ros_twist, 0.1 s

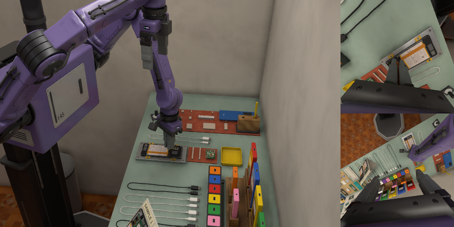R 419 60 493, 0 0 -100, 0 100 0, 94. L 413 177 76, 0 -1 -100, -87 49 0, 7. Base. Camera 837 -819 955, -32 76 -56, 92 39 0

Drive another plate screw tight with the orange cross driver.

right_twist: {linear: {x: 0.000, y: 0.000, z: 0.000}, angular: {x: 0.00, y: 0.00, z: 0.00}}
right_gripper: {position: 0.094}
left_twist: {linear: {x: -0.004, y: -0.002, z: 0.004}, angular: {x: 0.00, y: 0.00, z: 0.00}}
left_gripper: {position: 0.000}
cmd_vel: {linear: {x: 0.000, y: 0.000}, angular: {z: 0.00}}
